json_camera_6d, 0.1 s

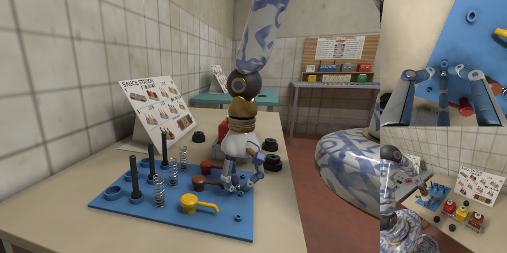R 121 148 517, 2 96 29, -94 -8 33, 21, tips 0 -18 146, 16 9 146, -16 9 146. Base. Camera 314, -2 -96 -29
{"arm": {"position": [0.121, 0.148, 0.517], "rotation": [-0.344, 0.277, -0.897, -0.939, -0.084, 0.334], "gripper": 0.021, "thumb": [0.000, -0.018, 0.146], "index": [0.016, 0.009, 0.146], "middle": [-0.016, 0.009, 0.146]}, "base": [0.000, 0.000, 0.000]}

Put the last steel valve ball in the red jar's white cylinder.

{"arm": {"position": [0.121, 0.149, 0.517], "rotation": [-0.344, 0.275, -0.898, -0.939, -0.087, 0.333], "gripper": 0.020, "thumb": [0.000, -0.017, 0.146], "index": [0.016, 0.009, 0.146], "middle": [-0.015, 0.009, 0.146]}, "base": [0.000, 0.000, 0.000]}
